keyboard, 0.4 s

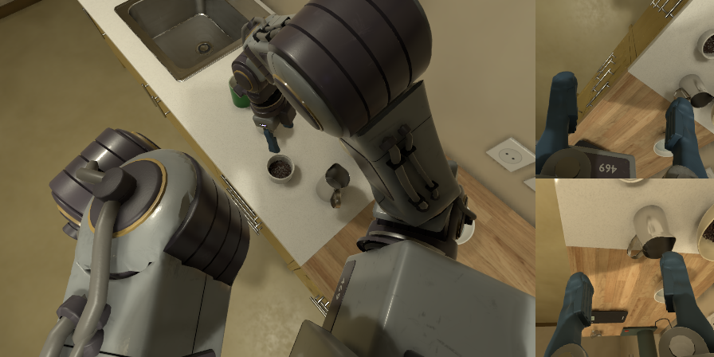R 29 498 297, 27 95 -14, 44 0 90, 55. L -104 350 63, 0 100 0, 44 0 90, 72. Base. Camera 788, 0 93 36, 100 0 0

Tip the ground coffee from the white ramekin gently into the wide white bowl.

R> a23 f66 w9 k7 l13 x9
